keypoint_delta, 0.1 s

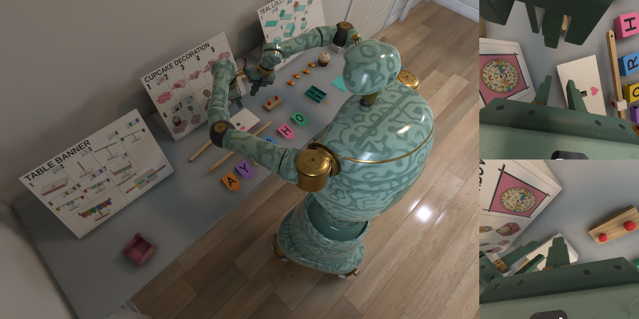R 61 998 939, -33 94 -9, 91 34 24, 0. L -1 1007 895, 29 95 8, 26 1 -97, 30. Base. Camera 1096, 0 86 51, 100 0 0

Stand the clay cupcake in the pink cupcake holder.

R500500499 L500500499499500501499500501 B498453449
